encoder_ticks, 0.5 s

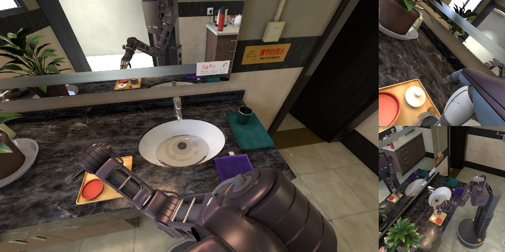R joints 23 -10 -17 100 -17 -81 23, 560 -18 128, 17 6 -98, 98 -13 16, 81, tips 13 -14 101, 17 93 102, 3 93 103, -10 94 100, -24 92 83. Torso joints 721. Base. Head -44 46. Camera 108 -57 638, 49 -48 -72, -70 -71 0
2312,1933,1857,3186,1849,1129,2311,81,13,-14,101,17,93,102,3,93,103,-10,94,100,-24,92,83,721,0,0,2048,1542,2575

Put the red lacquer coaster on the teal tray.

2336,1947,1813,3168,1881,1140,2337,81,13,-14,102,17,93,102,4,94,104,-10,94,100,-24,92,83,720,0,0,2048,1543,2574
